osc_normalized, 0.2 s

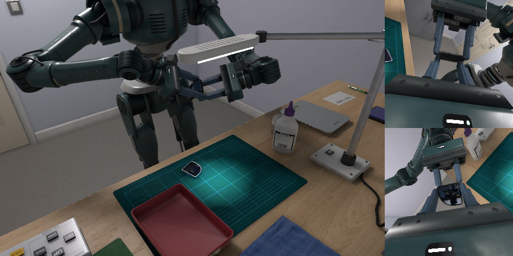R 417 -150 206, 29 84 -47, 72 -51 -47, 52. L 419 -131 186, -67 -67 -30, -72 53 45, 41. Camera 963 -658 535, -63 56 -54, 68 73 -3

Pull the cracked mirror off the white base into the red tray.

[0.001, -0.011, 0.015, 0.000, 0.000, 0.000, 0.23, 0.000, 0.000, 0.000, 0.000, 0.000, 0.000, 0.39]
